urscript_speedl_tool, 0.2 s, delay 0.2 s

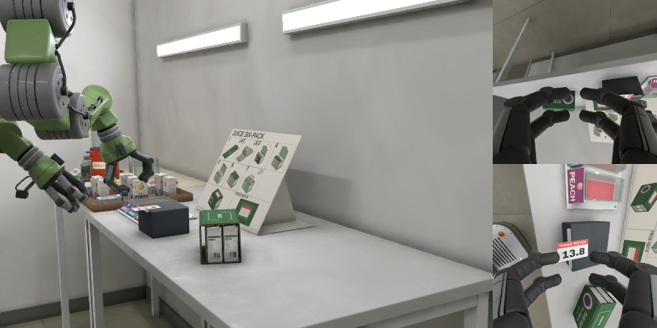R -308 250 1508, 35 92 19, 81 -40 44, 39, tips 18 -28 131, 18 28 131, -18 28 131, -18 -28 131. L -402 263 1333, 69 72 10, -15 0 99, 12, tips 18 14 131, 18 -14 130, -18 -15 130, -18 15 130. Base. Camera 387, 0 13 99, 100 2 0

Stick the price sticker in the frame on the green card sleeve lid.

speedl(in_tool([0.001, 0.002, 0.003, 0.00, 0.00, 0.00]), a=5) # right
rq_move(174) # right
set_thumb([0.000, 0.000, 0.000]) # right
set_index([0.000, 0.000, 0.000]) # right
set_middle([0.000, 0.000, 0.000]) # right
set_ring([0.000, 0.000, 0.000]) # right
speedl(in_tool([0.000, 0.002, 0.000, 0.00, 0.00, 0.00]), a=5) # left
rq_move(229) # left
set_thumb([0.000, 0.000, 0.000]) # left
set_index([0.000, 0.000, 0.000]) # left
set_middle([0.000, 0.000, 0.000]) # left
set_ring([0.000, 0.000, 0.000]) # left
set_base([0.001, -0.001, 0.00])
